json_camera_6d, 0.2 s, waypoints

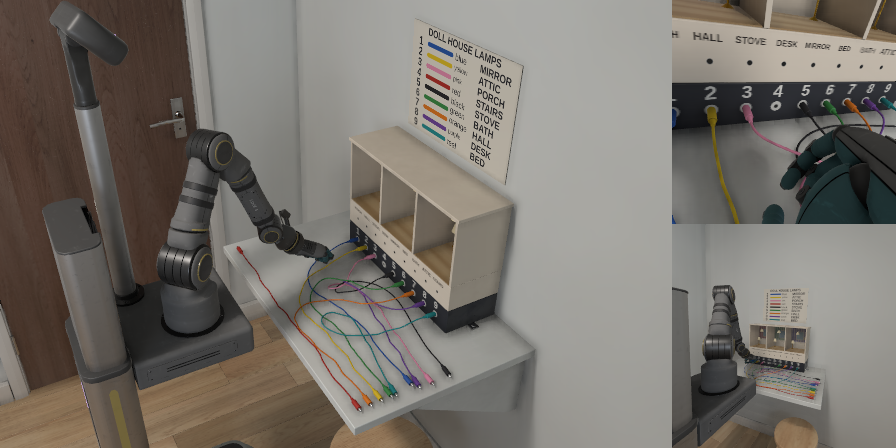R -49 99 1931, 10 43 90, 97 17 -19, 8, tips 15 25 90, 15 54 91, 6 36 62. Base. Camera 1189, 0 -84 -54
{"arm": {"position": [-0.049, 0.099, 1.931], "rotation": [0.236, -0.887, 0.396, 0.967, 0.173, -0.187], "gripper": 0.008, "thumb": [0.015, 0.025, 0.090], "index": [0.015, 0.054, 0.091], "middle": [0.006, 0.036, 0.062]}, "base": [0.000, 0.000, 0.000]}

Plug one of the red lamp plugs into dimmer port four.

{"arm": {"position": [-0.105, 0.082, 1.962], "rotation": [0.079, -0.908, 0.412, 0.997, 0.070, -0.039], "gripper": 0.008, "thumb": [0.015, 0.025, 0.090], "index": [0.015, 0.054, 0.091], "middle": [0.006, 0.036, 0.062]}, "base": [0.000, 0.000, 0.000]}
